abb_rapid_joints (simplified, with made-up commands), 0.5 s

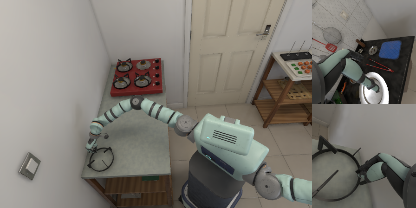R joints 100 100 -116 66 -48 41 133, 533 -633 74, 0 0 -100, 100 -2 0, 0, tips 13 33 104, 20 43 106, 6 43 105. L joints 62 134 -19 106 144 -94 59, 400 426 385, 0 0 -100, -97 -25 0, 81, tips 13 10 103, 18 -89 104, 3 -90 105. Torso joints 156. Base. Camera 587 135 1118, -43 -53 -73, -70 70 -9
T_ROB_R: MoveAbsJ [99.6,99.7,-115.9,65.9,-47.6,40.8,133.0], v10, fine, tool0;
T_ROB_R: g_MoveTo 0.0;
T_ROB_R: Set_thumb [13.2,33.3,103.6];
T_ROB_R: Set_index [20.3,43.0,105.6];
T_ROB_R: Set_middle [5.6,42.9,104.6];
T_ROB_L: MoveAbsJ [62.2,133.6,-19.3,106.4,144.0,-93.6,59.1], v10, fine, tool0;
T_ROB_L: g_MoveTo 80.6;
T_ROB_L: Set_thumb [12.7,10.3,103.3];
T_ROB_L: Set_index [17.8,-89.0,104.3];
T_ROB_L: Set_middle [3.5,-89.5,105.2];
Set_torso [156.0];
Set_base [0.0,0.0,0.0];

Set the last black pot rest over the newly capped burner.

T_ROB_R: MoveAbsJ [112.7,103.2,-112.7,64.1,-67.2,57.9,138.0], v200, fine, tool0;
T_ROB_R: g_MoveTo 0.5;
T_ROB_R: Set_thumb [20.1,72.9,73.2];
T_ROB_R: Set_index [11.9,19.0,91.5];
T_ROB_R: Set_middle [2.9,22.4,89.2];
T_ROB_L: MoveAbsJ [62.3,133.6,-19.4,106.4,143.9,-93.6,59.0], v10, fine, tool0;
Set_base [0.1,0.1,0.0];
